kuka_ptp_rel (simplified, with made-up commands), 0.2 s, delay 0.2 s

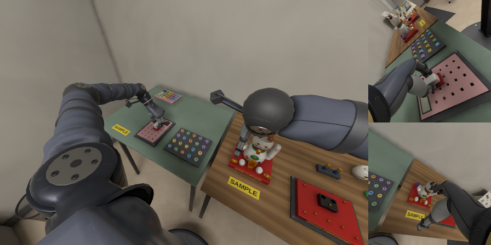R joints 107 5 -90 110 -110 95 -76, 433 83 270, 0 0 -100, 100 0 0, 96, tips 15 -12 123, 21 106 124, 4 106 125, -13 107 122, -28 104 102. L joints 80 78 -108 60 141 -75 -112, 422 553 45, 0 0 -100, -20 98 0, 16, tips 15 -31 124, 23 -63 125, 7 -62 125, -10 -43 56, -22 -42 51. Torso joints 685. Base. Camera 111 53 601, 53 49 -69, 67 -74 0

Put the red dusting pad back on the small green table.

R: PTP_REL {A1 0.05, A2 -0.09, A3 0.03, A4 0.03, A5 0.03, A6 0.08, A7 0.09}
L: PTP_REL {A1 -0.60, A2 -0.63, A3 0.07, A4 -2.16, A5 0.56, A6 -1.11, A7 -1.09}
L: GRIP(1.7)
